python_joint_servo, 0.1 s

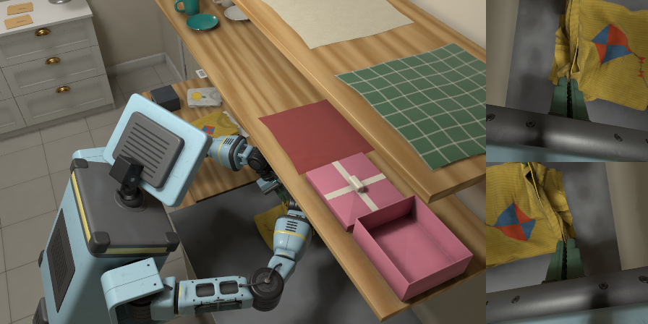R joints 114 23 -83 71 80 -65 -45, 688 -76 100, 35 32 -88, 93 0 37, 3. L joints 107 21 -72 76 69 -72 -41, 669 56 93, 35 -32 -88, -93 -1 -37, 4. Torso joints 368. Base. Camera 83 -955 1449, 27 65 -71, 91 -40 -2
right.servo_j([1.992, 0.393, -1.444, 1.246, 1.396, -1.132, -0.781])
right.gripper.move(0.003)
left.servo_j([1.859, 0.364, -1.256, 1.329, 1.212, -1.251, -0.710])
left.gripper.move(0.004)
torso.move(0.368)
base.move(0.000, 0.000, 0.000)

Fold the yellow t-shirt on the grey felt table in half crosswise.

right.servo_j([1.957, 0.347, -1.445, 1.138, 1.365, -1.068, -0.848])
right.gripper.move(0.006)
left.servo_j([1.836, 0.333, -1.261, 1.245, 1.179, -1.182, -0.765])
left.gripper.move(0.000)
